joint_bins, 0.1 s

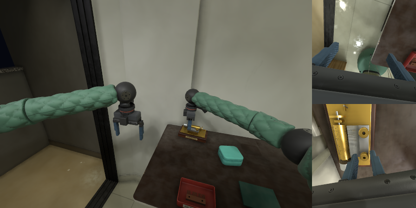R joints 85 12 -84 63 83 -92 136, 965 40 832, 0 0 -100, -100 -7 0, 27. L joints 89 63 -81 122 94 -97 60, 644 302 934, 0 0 -100, 0 -100 0, 110. Torso joints 533. Camera 153 30 1328, 88 26 -40, 28 -96 0

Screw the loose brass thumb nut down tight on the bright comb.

129 128 127 128 129 129 85 64 128 128 128 128 128 128 128 255 128
